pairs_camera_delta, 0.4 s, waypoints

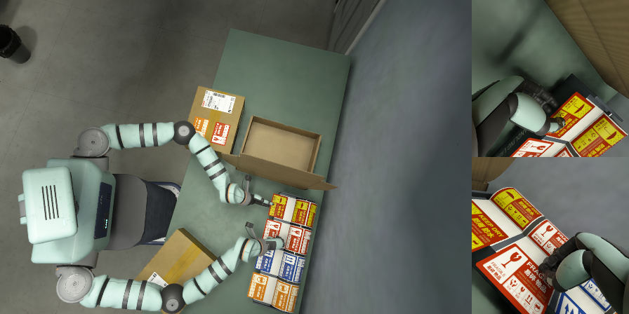R 166 328 1143, 23 7 97, 97 7 -23, 0, tips 9 35 100, 18 39 105, 2 40 104. L 143 194 1184, 96 28 1, 6 -19 -98, 18, tips 13 -24 104, 18 -54 106, 4 -55 105. Base. Camera 1270, -1 -20 -98

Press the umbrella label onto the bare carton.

R: position x=+1 y=+1 z=+3 rotation rx=+0.5 ry=-0.4 rz=+0.2 thumb thumb_x=-2 thumb_y=+0 thumb_z=+0 index index_x=+0 index_y=+0 index_z=+0 middle middle_x=-1 middle_y=+2 middle_z=+2 | L: position x=+8 y=+3 z=+0 rotation rx=+0.0 ry=+0.0 rz=+0.0 grip=-15 thumb thumb_x=+0 thumb_y=-6 thumb_z=+0 index index_x=+0 index_y=+11 index_z=+0 middle middle_x=+0 middle_y=+8 middle_z=+0 | base forward=+0 left=+0 turn_left=+0.0
